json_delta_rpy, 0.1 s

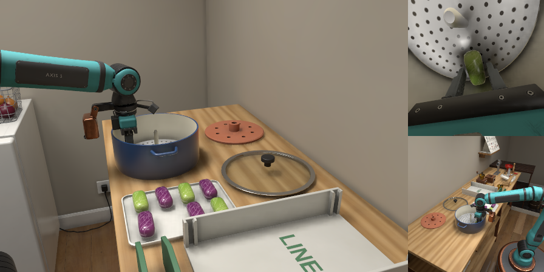R 512 35 913, 0 0 -100, -25 -97 0, 44. Camera 192 -942 1381, 48 79 -39, 85 -53 -2

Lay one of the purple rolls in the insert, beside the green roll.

{"arm": {"position": {"x": 0.6, "y": -4.4, "z": 18.1}, "rotation": {"roll": -0.1, "pitch": -0.2, "yaw": -1.0}}}
